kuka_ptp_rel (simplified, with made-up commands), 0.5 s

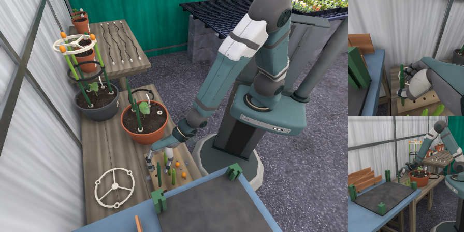R joints 35 25 130 -27 54, 524 -281 209, 62 16 -77, 25 -97 0, 32, tips 15 23 124, 24 70 125, 6 70 125. Torso joints 511. Base. Camera 757 -117 813, -61 -28 -74, -42 91 1

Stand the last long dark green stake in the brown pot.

PTP_REL {A1 -0.09, A2 0.20, A3 -0.25, A4 0.06, A5 0.05}
GRIP(20.7)
SET_thumb({thumb_x -0.1, thumb_y 5.9, thumb_z 0.0})
SET_index({index_x 0.0, index_y -5.1, index_z 0.0})
SET_middle({middle_x 0.0, middle_y -5.1, middle_z 0.0})
